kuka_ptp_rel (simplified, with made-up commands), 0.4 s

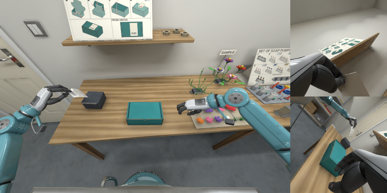R joints 24 51 -19 116 83 -69 -50, 431 -215 138, 19 10 -98, 18 97 14, 30, tips 15 24 125, 21 69 125, 4 69 126. L joints -1 33 27 98 123 -45 -79, 500 401 229, 78 -41 -47, -41 22 -88, 0, tips 17 -44 122, 21 -51 125, 5 -46 123. Torso joints 312. Base. Head 0 48. Camera 145 0 586, 67 0 -74, 0 -100 0

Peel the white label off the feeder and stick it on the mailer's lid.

R: PTP_REL {A1 15.95, A2 -10.24, A3 -9.11, A4 -13.75, A5 -2.79, A6 -7.94, A7 -1.01}
R: GRIP(30.5)
L: PTP_REL {A1 -4.81, A2 -1.02, A3 -6.86, A4 11.03, A5 -2.94, A6 12.02, A7 1.58}
L: SET_thumb({thumb_x -1.4, thumb_y 0.5, thumb_z -0.1})
L: SET_index({index_x -1.0, index_y 1.6, index_z -0.8})
L: SET_middle({middle_x 0.2, middle_y 0.9, middle_z -0.2})
SET_torso({t1 0.9})
